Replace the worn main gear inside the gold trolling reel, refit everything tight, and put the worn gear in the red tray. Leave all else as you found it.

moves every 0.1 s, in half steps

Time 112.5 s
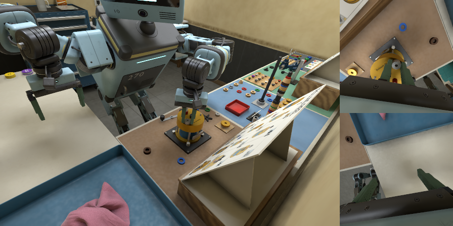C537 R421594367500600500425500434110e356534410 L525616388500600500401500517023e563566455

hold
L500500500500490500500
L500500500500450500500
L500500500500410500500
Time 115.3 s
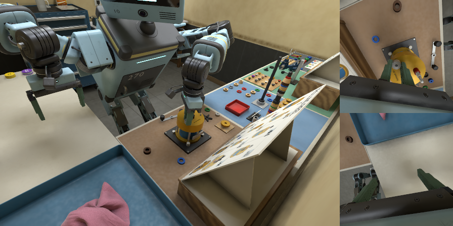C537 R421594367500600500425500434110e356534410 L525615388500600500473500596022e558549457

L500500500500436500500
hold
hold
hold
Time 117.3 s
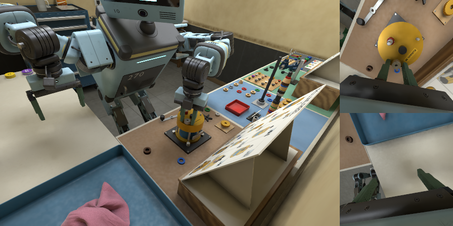C537 R421594367500600500425500434110e356534410 L525615388500600500586500449032e562559456

L500500500500610500500
L500500500500608500500e500506498
L500500500500608500500
L500500500500610502500
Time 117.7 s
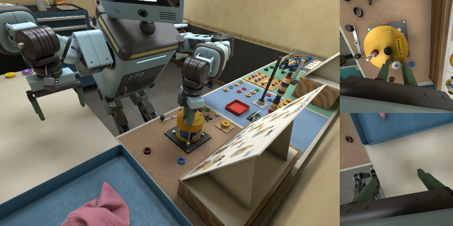C537 R421595367500600500425500434110e356534410 L525615388500600500520500402032e562561455

L500500500500608502500
L502500500500610500500
L500500500500610500500
L500500500498608500500e502502500
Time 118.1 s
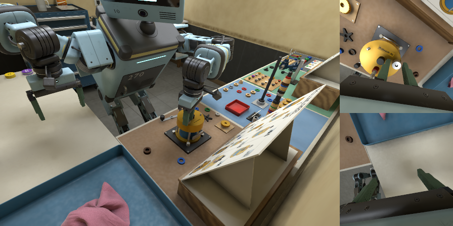C537 R421594367500600500425500434110e356534410 L526615388500600500449500414032e562564455

L500502500498608500500
L500500500500610500500
L500500500500610500500
L500500500500602500480
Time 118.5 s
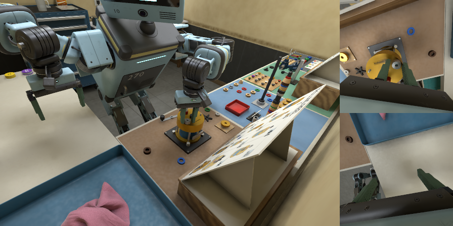C537 R421594367500600500425500434110e356534410 L525615388500600500401500490032e563566455

L500500500500564500500
L500500500500524500500
hold
L500500500500490500500
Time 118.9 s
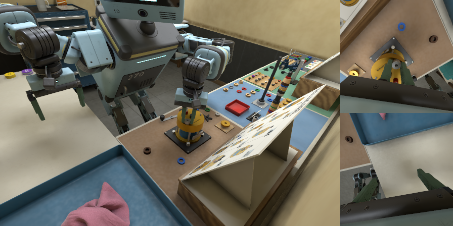C537 R421594367500600500425500434110e356534410 L525615388500600500402500519023e563566455

L500500500500450500500
L500500500500412500500
L500500500502394500500
L500500500502392500500e498484500
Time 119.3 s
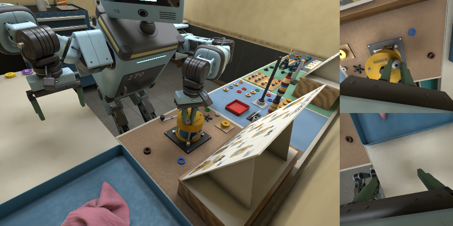C537 R421594367500600500425500434110e356534410 L525615388500600500407500464023e563566455

L500500500500390500500
L500500500500390498500
L502500500500390500500
L500500500500390500500
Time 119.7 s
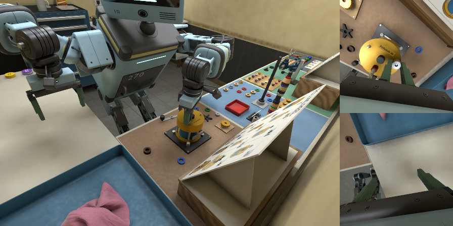C537 R421594367500600500425500434110e356534410 L525615388500600500465499406023e562563455

L500500500502390500500
L500500500502390500500
L500500500502392500500
L500500500502390500500
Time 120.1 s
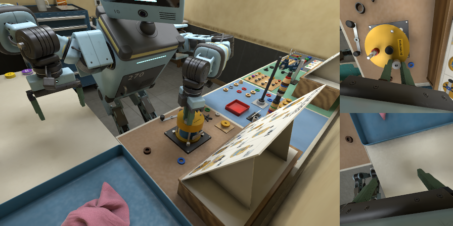C537 R421594367500600500425500434110e356534410 L525615388500600499546500411023e562561456

L500500500502390500500e496484502
L500500500502390500500
L500500500502390500500
L500500500502390500500
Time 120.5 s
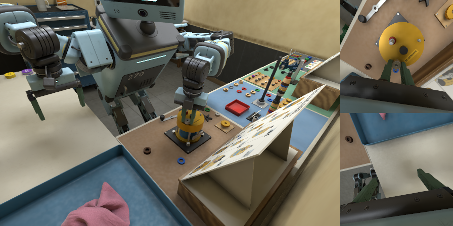C537 R421594367500600500425500434110e356534410 L525615388500600500593500464023e561558456

L500500500500388500500
L500500500500390500500
L500500500502390500500e492480502
L500500500502392500500
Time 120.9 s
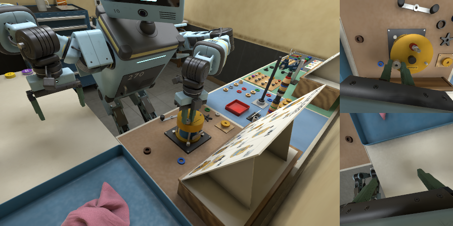C537 R421595367500600500425500434110e356534410 L525615388500600500589500547023e560555456

L500500500500392500500
L500498500500390500500
L500498500502390500500
L500498500500390500500
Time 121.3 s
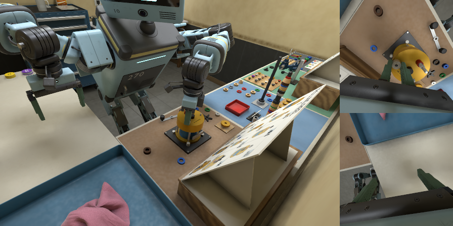C537 R421595367500600500425500434110e356534410 L525615388500600500525500597023e559551457

L500498500502390500500
L500498500502398500500
L500500500500436500500e490482501
hold
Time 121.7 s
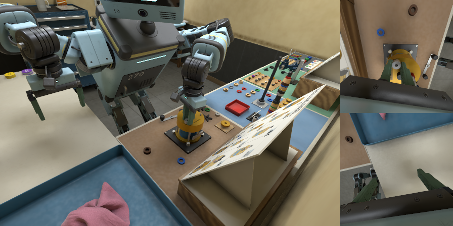C537 R421595367500600500425500434110e356534410 L525615388500600500449500586023e557547457

hold
hold
L500500500500502500510
L500500500500510500500
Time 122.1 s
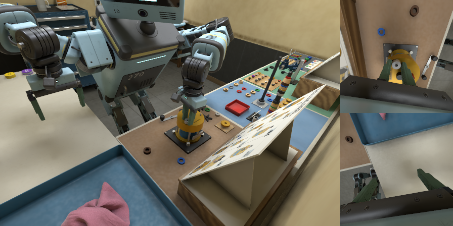C537 R421594367500600500425500434110e356534410 L525615388500600500449500586032e557547457

L500500500500546500500
L500500500500582500500
L500500500500598500500
L500500500500602500500
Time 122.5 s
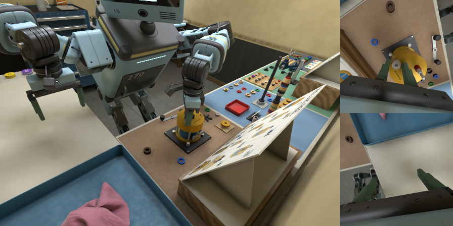C537 R421594367500600500425500434110e356534410 L525615388500600500498500600033e558550457

L500500500500604500500
L502500500500602500500
L502500500498602500500
L500500500498602500500
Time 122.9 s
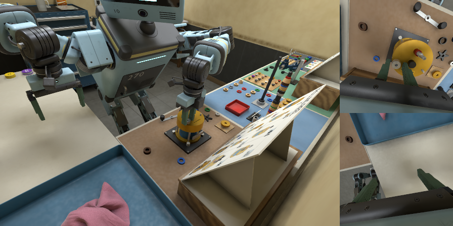C537 R421594367500600500425500434110e356534410 L526615388500600500576500565033e560554456

L500500500500602500500
L500500500500600500500e500508496
L500500500500602500500
L498500500500602500500
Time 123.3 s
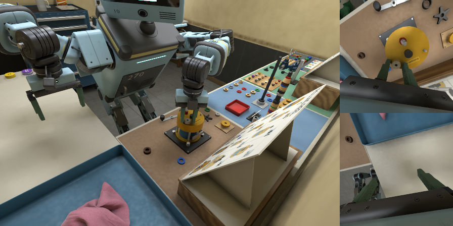C537 R421594367500600500425500434110e356534410 L525615388500600500600500493033e561557456

L500500500500602500500
L500500500500602500500
L500500500500602500500
L500500500500602502500
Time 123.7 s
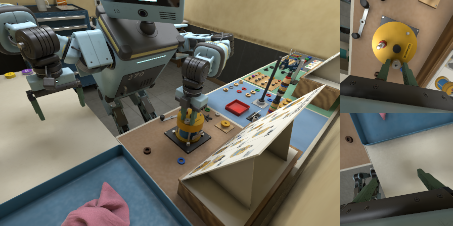C537 R421594367500600500425500434110e356534410 L525615388500600500566500425033e562560456

L500500500500602502500
L500502500500594500480e500502500
L500500500500560500500
L500498500500524500500
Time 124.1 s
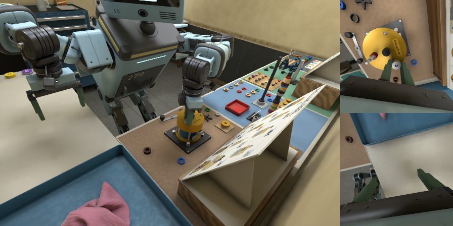C537 R421594367500600500425500434110e356534410 L525615388500600500516500401022e562561455

L500498500500504500500
L500498500500490500500
L500498500500454500500
L500498500500416500500
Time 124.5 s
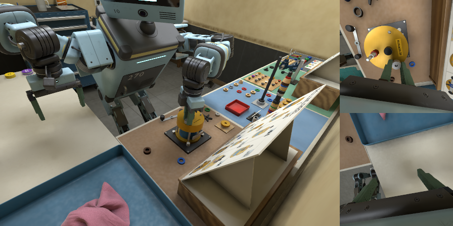C537 R421594367500600500425500434110e356534410 L525615388500600500538500408022e562561456

L500498500500400500500
L500498500500398500500
L500498500500398500500
L500498500500398500500
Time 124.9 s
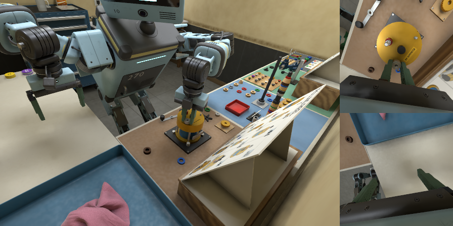C537 R421594367500600500425500434110e356534410 L525615388500600500592500461022e562559456

L500498498500398500500
L500498498500396500500e494480502
L500498498500396500500
L500498498502398500500
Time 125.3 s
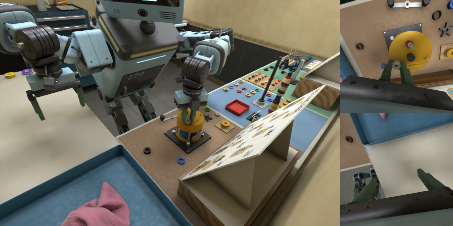C537 R421594367500600500425500434110e356534410 L525615388500600500593500538022e561556456

L500498498502398500500
L502498498500396500500
L502498498500396498500
L502498500500398498500
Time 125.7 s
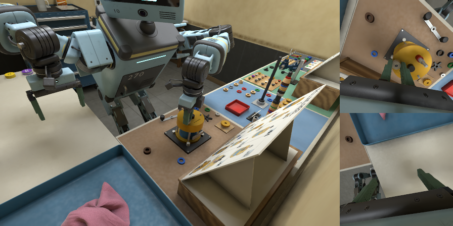C537 R421594367500600500425500434110e356534410 L525615388500600500539500592022e560553456

L502496500500398500500
L502494500502396500500e488476501
L502492500500398498500
L500494500500404498500
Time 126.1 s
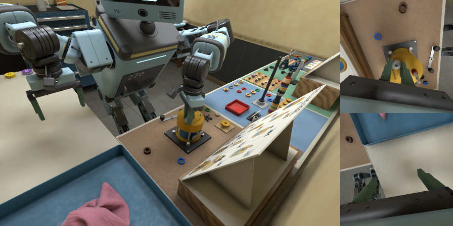C537 R421594367500600500425500434110e356534410 L525614388500600499471500596022e558548457

L500498500502442500500
L502500500502480500500
hold
L500502500500500500500
L500498502
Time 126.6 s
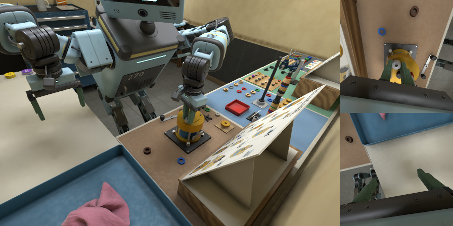C537 R421595367500600500425500434110e356534410 L525614388500600500448500585022e557547457

L502484502500506500500
L508468504500518500500
L529468515500544500500
L551478529500570500500
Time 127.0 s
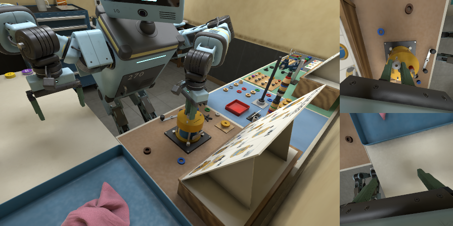C537 R421595367500600500425500434110e356534410 L528609389500600500463500593022e559545460

L562494533500588500500
L562510533500598500500
L555520531500602500500
L551524529500602500500e544524534
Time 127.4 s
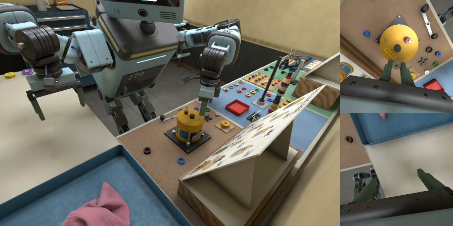C537 R421594367500600500425500434110e356534410 L541610396500600500533500594022e571550468

L547530526500602500500e539526530
L545534524500602500500e537532528
L541536522500602500500e533530528
L539540520500602500500
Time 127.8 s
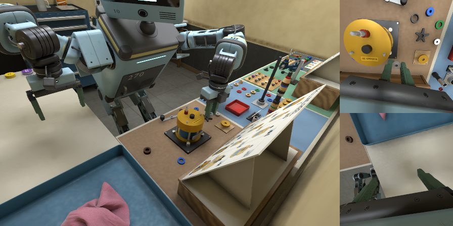C537 R421595367500600500425500434110e356534410 L551617402500600500590500544022e579556474

L537548520500602500500
L533556518500602500500
L529566515500600500500
L521572511500592500500e515542513
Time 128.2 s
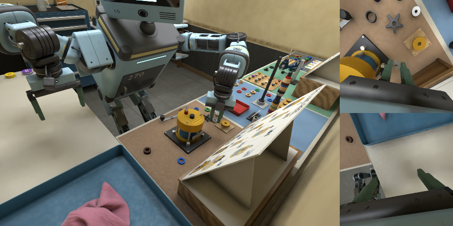C537 R421594367500600500425500434110e356534410 L559629406500600500595500468022e585565478

L512568507500566500500e508536504
L504558502500536500500e504528502
L502542500498516500500e500520496
L500528500
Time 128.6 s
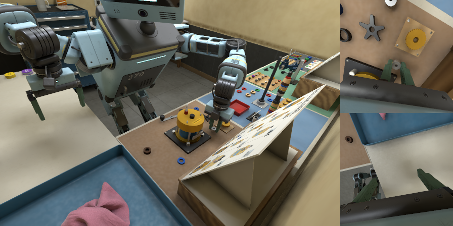C537 R421595367500600500425500434110e356534410 L560642407500600500579500438022e586572478

L500512500
L500504500
hold
hold
L500502500502500500513
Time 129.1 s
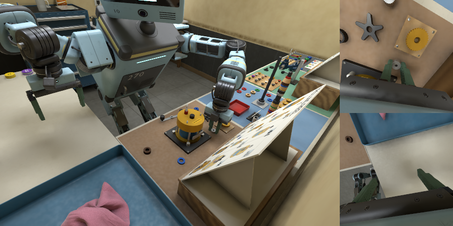C537 R421594367500600500425500434110e356534410 L560644407500600499579500438022e586573478

hold
L500500500
hold
L500488500
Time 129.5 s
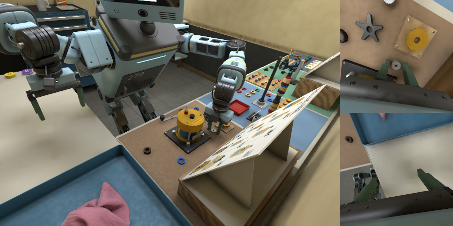C537 R421594367500600500425500434110e356534410 L560644407500600500579500438035e585573478

L500472500
L496450498498514500500
L488432495500538500500
L476420493500564500497
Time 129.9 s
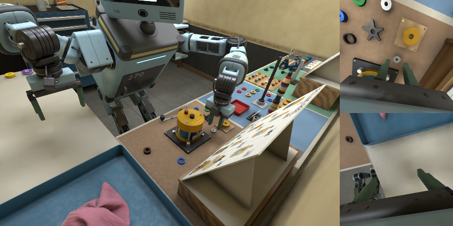C537 R421594367500600500425500434110e356534410 L559634407500600500570500428035e585568478

L463416488500586500500
L453418484500598500500e475462475
L447424481500602500500e471462473
L441432479500604500500
